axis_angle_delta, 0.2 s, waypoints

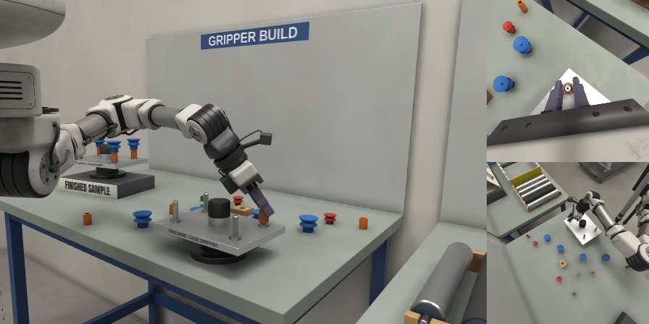R 617 -274 106, 46 -35 -82, -60 -80 0, 20. Base. Camera -42 -733 335, 77 61 -16, 62 -78 2

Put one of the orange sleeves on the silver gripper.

position: -0.1 0.0 -0.5; rotation: 0.48 0.59 0.65 0.1; gripper: 3.7
base: 0.0 0.0 0.0
